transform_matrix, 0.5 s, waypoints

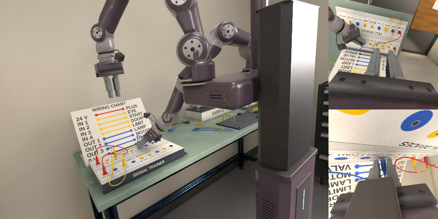R 400 285 888, 61 49 -62, -63 78 -1, 18. L 300 406 1173, 1 -1 -100, 0 100 -1, 18. Base. Camera -383 631 1240, 81 -54 -22, -57 -81 -12
right matrix: -0.475 -0.630 0.615 0.400 -0.392 0.777 0.493 0.285 -0.788 -0.007 -0.616 0.888; gripper: 0.018
left matrix: -1.000 -0.002 0.007 0.300 -0.003 1.000 -0.013 0.406 -0.007 -0.013 -1.000 1.173; gripper: 0.018
base: 0.000 0.000 0.000

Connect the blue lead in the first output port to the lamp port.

right matrix: -0.475 -0.630 0.615 0.401 -0.392 0.777 0.493 0.285 -0.788 -0.007 -0.616 0.896
